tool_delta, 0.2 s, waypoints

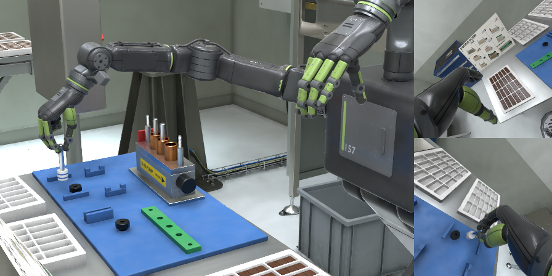R -349 507 1452, 1 100 0, -88 1 -47, 4, tips 16 35 124, 23 54 125, 6 53 125, -10 40 59, -21 40 54. L 194 282 1004, 0 100 0, 87 0 49, 96, tips 15 12 123, 21 -106 124, 4 -106 125, -13 -107 122, -28 -104 102. Base. Camera 625, 0 32 95, 100 1 0

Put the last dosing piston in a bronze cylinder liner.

R552425451500500500496t499512496i499495498m500492496r500501499l500501498 L500501500500500500500 B500501500
